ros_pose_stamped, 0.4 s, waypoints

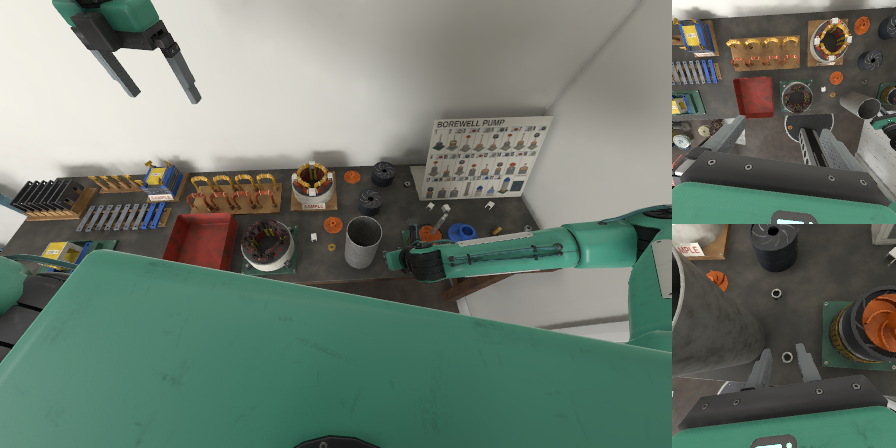R 433 -117 76, 46 22 -86, 43 -90 0, 36. L 460 385 525, 0 0 -100, 0 -100 0, 110. Base. Camera 121 13 749, 49 9 -86, 18 -98 0
right_pose: {position: {x: 0.4329, y: -0.1170, z: 0.0764}, orientation: {x: -0.941, y: -0.213, z: -0.258, w: 0.058}}
right_gripper: {position: 0.0359}
left_pose: {position: {x: 0.4601, y: 0.3855, z: 0.5254}, orientation: {x: 1.000, y: 0.000, z: -0.001, w: 0.001}}
left_gripper: {position: 0.1100}
base: {forward: 0.0000, left: 0.0000, turn_left: 0.000}

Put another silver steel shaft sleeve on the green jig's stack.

right_pose: {position: {x: 0.4319, y: -0.1184, z: 0.0185}, orientation: {x: -0.940, y: -0.217, z: -0.257, w: 0.059}}
left_pose: {position: {x: 0.4601, y: 0.3857, z: 0.5252}, orientation: {x: 1.000, y: 0.000, z: 0.000, w: 0.001}}
base: {forward: 0.0001, left: -0.0002, turn_left: 0.000}
